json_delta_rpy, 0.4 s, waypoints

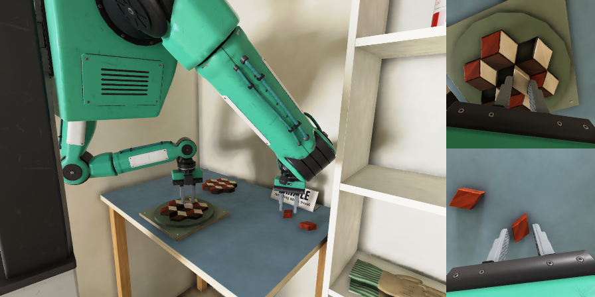R 635 -81 33, 1 1 -100, -53 85 0, 42. L 344 172 58, 1 0 -100, 93 -38 1, 28. Camera -94 -607 452, 60 77 -21, 79 -62 0

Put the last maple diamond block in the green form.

{"right": {"position": {"x": -0.3, "y": 0.2, "z": -4.8}}, "left": {"position": {"x": 0.6, "y": 0.4, "z": -13.0}, "rotation": {"roll": 0.5, "pitch": 0.1, "yaw": 0.0}, "grip": 0.00}}
